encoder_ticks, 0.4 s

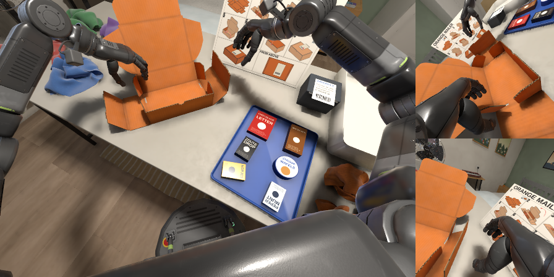R joints 87 59 -66 98 73 -57 43, 610 -252 931, 12 35 -93, 99 3 13, 65, tips 15 8 124, 21 89 126, 4 88 126, -12 87 121, -27 81 109. L joints 81 31 -53 75 86 -79 -38, 613 128 876, 6 1 -100, -29 96 -1, 60, tips 15 -12 124, 21 -89 125, 4 -86 125, -13 -89 122, -28 -92 108. Torso joints 183. Base. Camera 145 -18 1246, 45 -14 -88, -22 -97 4
3036,2724,1301,3167,2879,1398,2538,65,15,8,124,21,89,126,4,88,126,-12,87,121,-27,81,109,2965,2397,1449,2897,3028,1151,1611,60,15,-12,124,21,-89,125,4,-86,125,-13,-89,122,-28,-92,108,183,0,0,2048

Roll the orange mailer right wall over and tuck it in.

3036,2725,1301,3167,2879,1398,2538,47,15,21,124,21,78,125,4,78,126,-12,76,121,-27,78,109,2941,2397,1446,2899,3018,1171,1600,34,15,-23,124,21,-71,125,4,-71,125,-13,-72,122,-28,-79,109,183,0,0,2048
